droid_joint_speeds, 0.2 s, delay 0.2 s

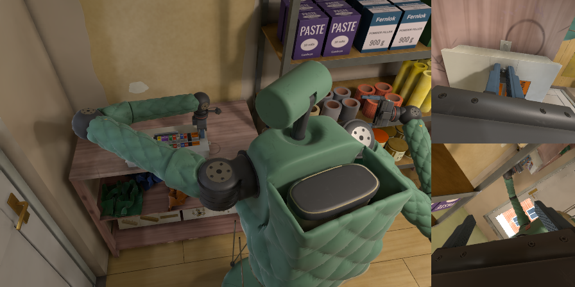R joints -48 29 68 134 -30 76 -133, 282 -518 272, 50 86 5, -31 23 -92, 110. L joints 94 42 -107 121 84 -76 -29, 623 104 67, 0 1 -100, -95 32 0, 13. Torso joints 695. Base. Camera -461 454 1139, 66 -26 -71, -38 -92 -2

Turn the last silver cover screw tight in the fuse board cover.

[0.00, 0.00, 0.00, 0.00, 0.00, 0.00, 0.00, 0.00, -0.05, 0.01, 0.05, -0.01, -0.01, -0.05, 0.93, 0.89, 0.000, 0.000, 0.000, 0.00]
